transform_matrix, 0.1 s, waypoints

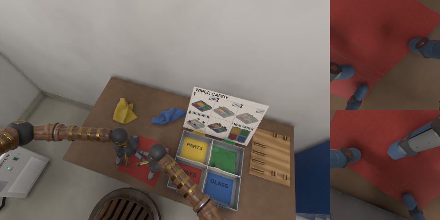R 447 -164 16, 0 0 -100, 97 -24 0, 114, tips 0 -69 176, 146 0 157, 1 65 176, -144 0 159. L 462 36 16, -1 0 -100, -97 24 1, 113, tips 0 68 176, 144 0 159, 0 -65 175, -146 0 157. Base. Camera 257 -259 1090, 45 15 -88, 31 -95 0
right matrix: 0.240 0.971 0.004 0.447 0.971 -0.240 0.002 -0.164 0.003 0.004 -1.000 0.016; gripper: 0.114; thumb: 0.000 -0.069 0.176; index: 0.146 0.000 0.157; middle: 0.001 0.065 0.176; ring: -0.144 0.000 0.159
left matrix: -0.240 -0.971 -0.005 0.462 -0.971 0.240 0.002 0.036 -0.001 0.006 -1.000 0.016; gripper: 0.113; thumb: 0.000 0.068 0.176; index: 0.144 0.000 0.159; middle: 0.000 -0.065 0.175; ring: -0.146 0.000 0.157
base: 0.000 0.000 0.000

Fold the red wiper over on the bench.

right matrix: 0.241 0.971 -0.004 0.447 0.971 -0.241 -0.001 -0.165 -0.002 -0.004 -1.000 0.014; gripper: 0.063; thumb: 0.000 -0.041 0.173; index: 0.140 0.000 0.163; middle: 0.000 0.029 0.169; ring: -0.141 0.000 0.162
left matrix: -0.242 -0.970 -0.006 0.462 -0.970 0.242 0.002 0.036 -0.001 0.006 -1.000 0.015; gripper: 0.067; thumb: 0.000 0.042 0.173; index: 0.141 0.000 0.161; middle: 0.000 -0.033 0.171; ring: -0.140 0.000 0.162
base: 0.000 0.001 0.000
